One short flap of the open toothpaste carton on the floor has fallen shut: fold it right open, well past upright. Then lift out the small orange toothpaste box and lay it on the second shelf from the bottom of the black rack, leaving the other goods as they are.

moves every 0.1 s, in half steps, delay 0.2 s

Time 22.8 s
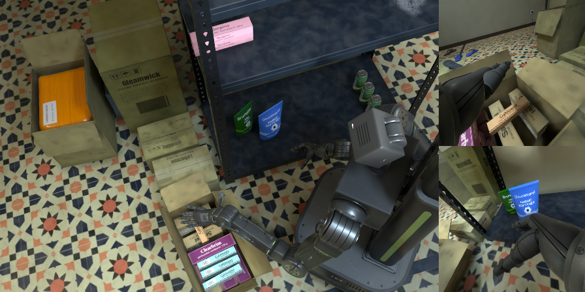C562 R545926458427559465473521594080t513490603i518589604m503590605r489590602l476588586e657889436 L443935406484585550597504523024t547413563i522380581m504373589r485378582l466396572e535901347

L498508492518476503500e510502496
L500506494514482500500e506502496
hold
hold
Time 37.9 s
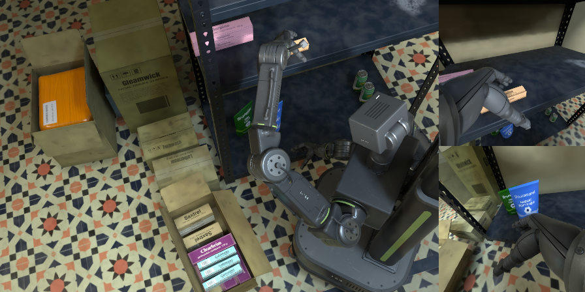C562 R545926458427559465472521594080t513490603i518589604m503590605r489590602l476588586e657889436 L538777479558578522527507404081t513509604i517413605m504412606r489411603l477414587e509779380

L510492463503502500500
hold
hold
hold
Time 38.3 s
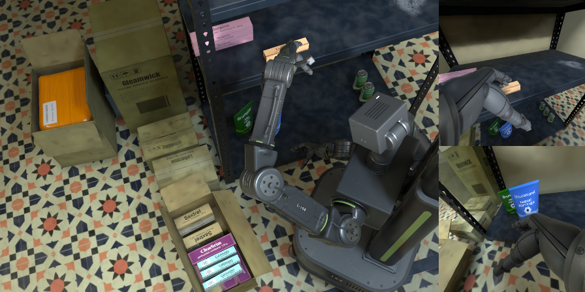C562 R545926458427559465473521594080t513490603i518589604m503590605r489590602l476588586e657889436 L540775467558577525526511404081t513511603i518411604m504411606r489410603l477412586e504778369

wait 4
L501500496
hold
hold
hold
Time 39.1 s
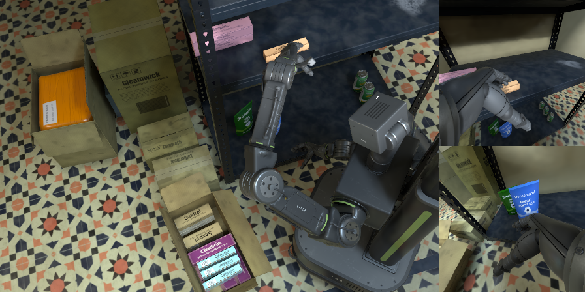C562 R545926458427559465473521594080t513490603i518589604m503590605r489590602l476588586e657889436 L541775466558577525526511404081t513511603i518411604m504411606r489410603l477412586e504778368

hold
hold
hold
hold
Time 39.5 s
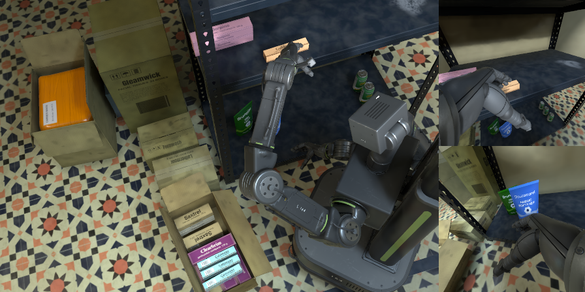C562 R545926458427559465473521594080t513490603i518589604m503590605r489590602l476588586e657889436 L541775466558577525526511404081t513511603i518411604m504411606r489410603l477412586e504778368

hold
hold
hold
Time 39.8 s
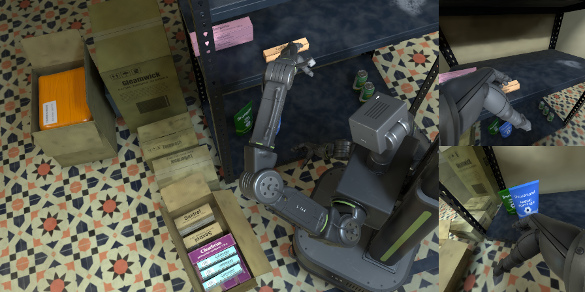C562 R545926458427559465473521594080t513490603i518589604m503590605r489590602l476588586e657889436 L541775466558577525526511404081t513511603i518411604m504411606r489410603l477412586e504778368

hold
hold
hold
hold
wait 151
done
